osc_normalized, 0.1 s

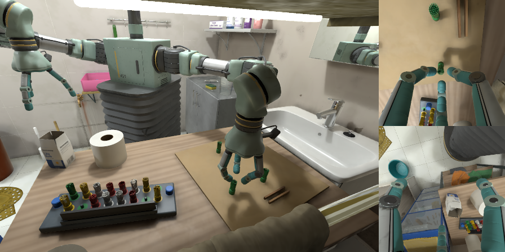R 449 -81 202, 0 0 -100, 0 100 0, 142, tips 0 -82 147, 71 41 147, -71 41 147. L 416 586 79, 0 0 -100, 31 95 0, 26, tips 0 21 147, 18 -10 146, -18 -11 147. Base. Camera 784 590 413, -81 -32 -48, -38 92 3

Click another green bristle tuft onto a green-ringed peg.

[0.000, 0.000, 0.000, 0.000, 0.000, 0.000, -1.00, 0.000, 0.000, 0.000, 0.000, 0.000, 0.000, 0.000, 0.000, 0.000, -0.001, -0.006, -0.012, 0.000, 0.000, 0.000, 0.63, 0.000, 0.000, 0.000, 0.000, 0.000, 0.000, 0.000, 0.000, 0.000, 0.000, 0.000, 0.000]
